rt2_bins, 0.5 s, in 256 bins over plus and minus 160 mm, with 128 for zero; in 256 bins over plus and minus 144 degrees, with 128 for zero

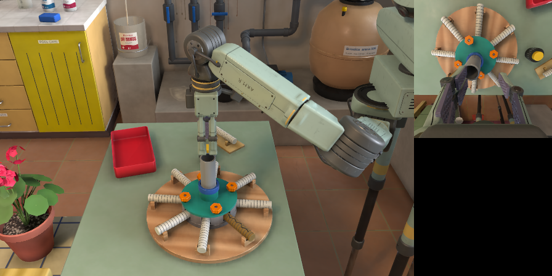R 673 131 225, 0 0 -100, 4 -100 1, 58. Base. Camera 626 929 775, 5 -83 -56, -100 -4 -2

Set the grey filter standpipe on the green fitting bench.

0 127 145 129 128 128 130 131 128 128 128
